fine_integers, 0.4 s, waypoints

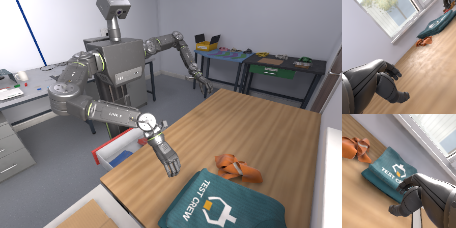R 644 -247 903, 5 0 -100, 99 -9 5, 38, tips 13 14 105, 18 65 105, 3 65 105, -11 65 102, -23 67 92. L 442 380 922, 36 -10 -93, -89 24 -38, 40, tips 12 -13 105, 17 -66 106, 3 -66 105, -11 -67 102, -23 -68 92. Base. Camera 917 -556 1412, -55 64 -54, 77 64 -3
64415,-24662,90263,22972,20904,559,3809,1306,1421,10471,1754,6465,10529,348,6517,10511,-1069,6529,10209,-2313,6731,9173,44195,38020,92248,-17437,22846,-4451,4024,1250,-1282,10460,1739,-6561,10553,339,-6572,10537,-1078,-6685,10207,-2255,-6826,9157,0,0,0

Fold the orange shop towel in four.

64442,-24610,90269,22974,20904,552,3806,1299,1446,10470,1760,6527,10526,350,6571,10513,-1073,6586,10204,-2303,6800,9176,44228,38078,92221,-17435,22847,-4443,4023,1233,-1239,10457,1743,-6583,10551,336,-6649,10537,-1080,-6668,10204,-2260,-6807,9159,2168,11369,15
